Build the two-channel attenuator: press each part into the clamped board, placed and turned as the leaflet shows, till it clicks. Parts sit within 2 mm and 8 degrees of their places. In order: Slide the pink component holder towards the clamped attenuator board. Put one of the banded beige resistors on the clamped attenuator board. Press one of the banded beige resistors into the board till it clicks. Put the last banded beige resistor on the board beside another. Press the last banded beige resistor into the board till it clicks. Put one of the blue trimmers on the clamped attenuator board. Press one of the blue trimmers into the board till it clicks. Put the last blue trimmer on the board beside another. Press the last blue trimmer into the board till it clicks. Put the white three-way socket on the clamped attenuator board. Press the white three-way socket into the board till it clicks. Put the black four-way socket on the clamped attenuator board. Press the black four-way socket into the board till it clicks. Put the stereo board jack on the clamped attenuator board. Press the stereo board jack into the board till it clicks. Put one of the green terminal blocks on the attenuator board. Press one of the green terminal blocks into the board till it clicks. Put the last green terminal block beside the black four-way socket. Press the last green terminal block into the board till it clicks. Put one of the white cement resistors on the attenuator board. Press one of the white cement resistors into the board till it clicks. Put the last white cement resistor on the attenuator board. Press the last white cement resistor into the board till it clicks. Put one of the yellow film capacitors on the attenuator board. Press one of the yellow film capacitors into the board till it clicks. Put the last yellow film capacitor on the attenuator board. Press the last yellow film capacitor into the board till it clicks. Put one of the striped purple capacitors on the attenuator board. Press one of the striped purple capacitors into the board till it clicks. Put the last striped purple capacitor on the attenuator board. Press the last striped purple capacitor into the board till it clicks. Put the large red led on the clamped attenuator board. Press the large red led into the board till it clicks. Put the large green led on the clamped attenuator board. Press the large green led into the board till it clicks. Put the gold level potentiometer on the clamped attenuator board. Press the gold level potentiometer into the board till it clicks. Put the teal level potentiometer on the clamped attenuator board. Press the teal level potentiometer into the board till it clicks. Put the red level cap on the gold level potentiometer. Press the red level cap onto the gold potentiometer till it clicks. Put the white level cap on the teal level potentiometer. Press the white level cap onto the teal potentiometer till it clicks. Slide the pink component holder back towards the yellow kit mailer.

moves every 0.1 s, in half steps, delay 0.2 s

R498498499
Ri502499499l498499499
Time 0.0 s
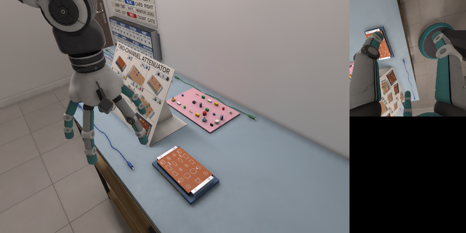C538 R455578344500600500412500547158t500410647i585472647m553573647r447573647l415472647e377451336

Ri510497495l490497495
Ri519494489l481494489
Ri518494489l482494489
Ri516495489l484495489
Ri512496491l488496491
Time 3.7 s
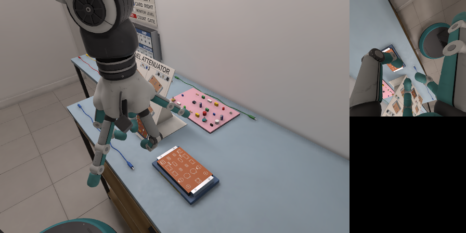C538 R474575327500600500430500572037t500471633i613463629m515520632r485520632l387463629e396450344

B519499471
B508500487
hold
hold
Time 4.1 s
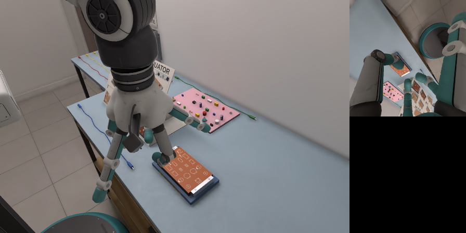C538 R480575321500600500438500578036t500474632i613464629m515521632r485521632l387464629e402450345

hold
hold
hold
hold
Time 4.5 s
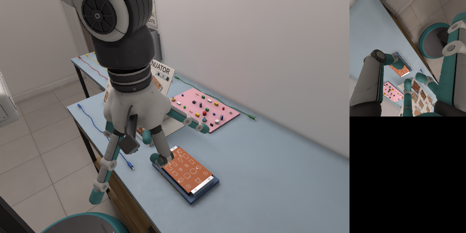C538 R479575321500600500438500578036t500474632i613464629m515521632r485521632l387464629e402450345

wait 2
R498506500e500506500
R498518500e500520500
R498532500e500534500
R498544500e502542500
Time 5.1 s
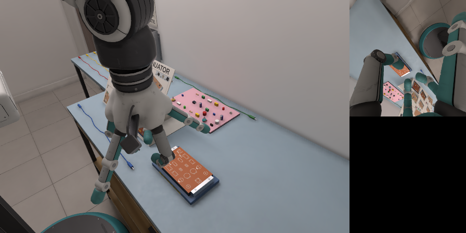C538 R479577321500600500437500578036t500474632i613464629m515521632r485521632l387464629e403452345

R498550500e506544499
R498544500e504542500
R500540500e500540500
R498538500e498540500
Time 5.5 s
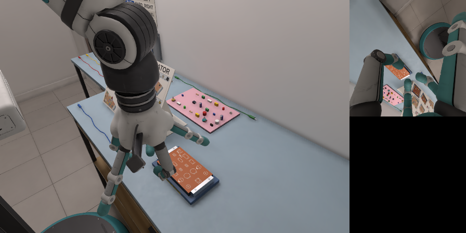C538 R479587321500600500437500578036t500474632i613464629m515521632r485521632l387464629e403461344

R498538500e498540500
R498538500e498540500
R498538500e500540500
R498536500e500540500
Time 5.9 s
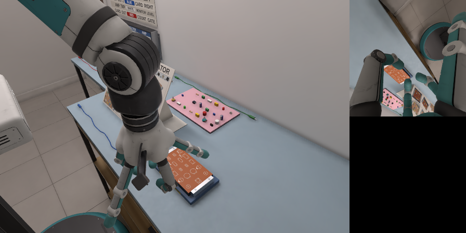C538 R479596321500600500437500578036t500474632i613464629m515521632r485521632l387464629e403470345

R498530500e496538500
R500520500e492530503
hold
hold
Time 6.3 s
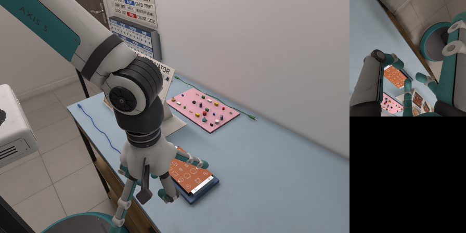C538 R479604321500600500437500578036t500474632i613464629m515521632r485521632l387464629e403478345

R498498500
hold
hold
E505502
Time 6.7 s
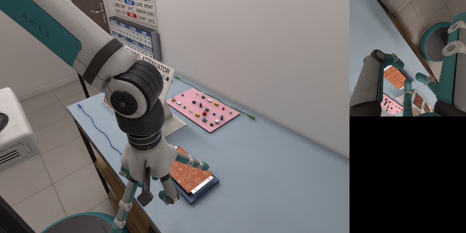C538 R479604321500600500437500578036t500474632i613464629m515521632r485521632l387464629e402479345

E527509
E558520
E589530
E607536
E607536
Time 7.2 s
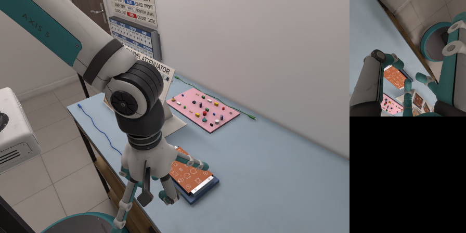C538 R479604321500600500437500578036t500474632i613464629m515521632r485521632l387464629e402479345

E586529
E553518
hold
hold
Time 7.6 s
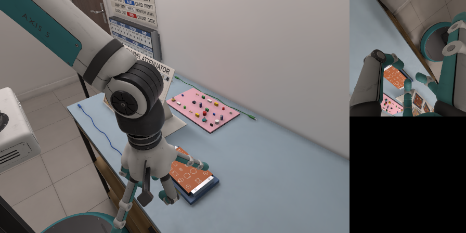C538 R479604321500600500437500578036t500474632i613464629m515521632r485521632l387464629e402479345

hold
hold
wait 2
R497484501
R496466502
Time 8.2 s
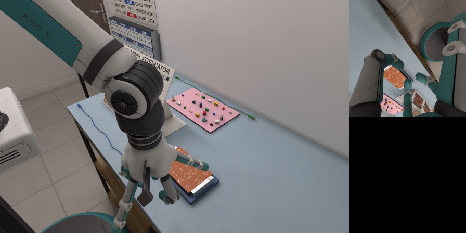C538 R479604321500600500437500578036t500474632i613464629m515521632r485521632l387464629e402479345

R497448505
R497438510
R496438514
R496446519
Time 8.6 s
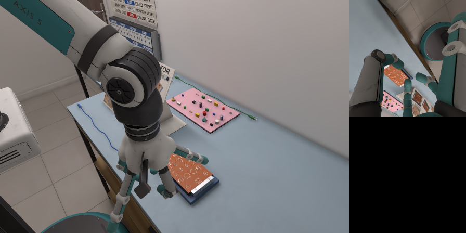C538 R479596322500600500438500578036t500474632i613464629m515521632r485521632l387464629e397476347

R496452523
R496456528
R494460534
R493462540
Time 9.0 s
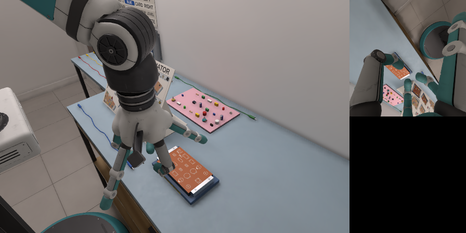C538 R478584326500600500438500578036t500474632i613464629m515521632r485521632l387464629e390473350

R491468548500504500500
R490474552500510500500
R490480557502514501500
R490484561502516501500
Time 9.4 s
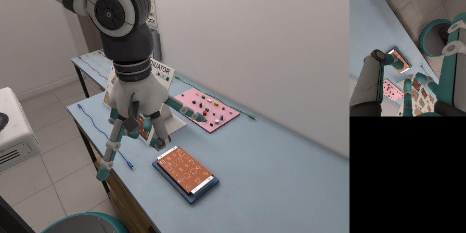C538 R477576336500600499439501580036t500474632i613464629m515521632r485521632l387464629e385471353

R488490572500520500500
R488494585500526500500
R485496602502534501500
R481498616502542501500
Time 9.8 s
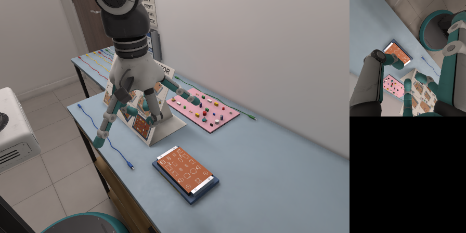C538 R474574351500600499451501587036t500474632i613464629m515521632r485521632l387464629e381470356

R481500625501550498500
R481500628501554498500
R480500630502558501500
R480500630502558501500
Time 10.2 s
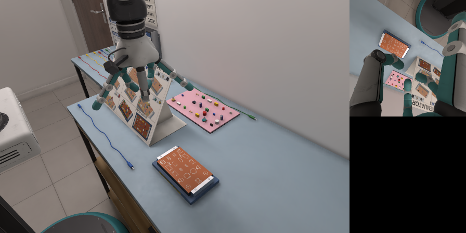C538 R471573377501600499484501599036t500474632i613464629m515521632r485521632l387464629e379470360

R481498628503558499500
R481498628503558499500
R480498630503556499500
R480500630503554499500
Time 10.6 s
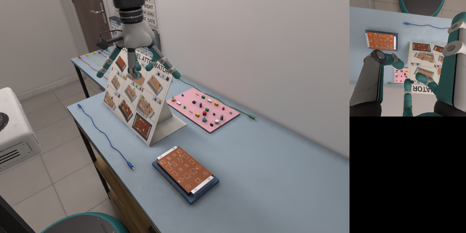C538 R466573406500600499528501596036t500474632i613464629m515521632r485521632l387464629e383471367

R481500628502550501500
R483500624502546501500
R485502614503538499500
R486504600503528499500
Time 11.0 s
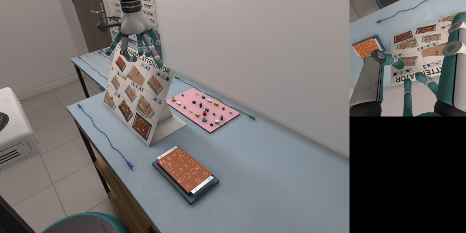C538 R462574435500600498563501577036t500474632i613464629m515521632r485521632l387464629e389475378

R488508581503520499500
R491516564503512499500
R495524541
R498530520
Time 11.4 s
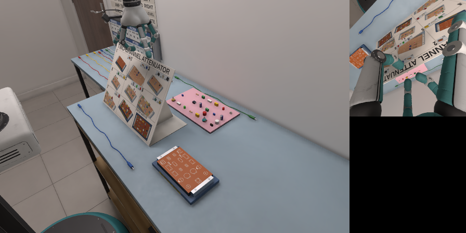C538 R459575456500600499578501563036t500474632i613464629m515521632r485521632l387464629e393480388

R500540504502500501500
R499548497
R499542497
R499528497
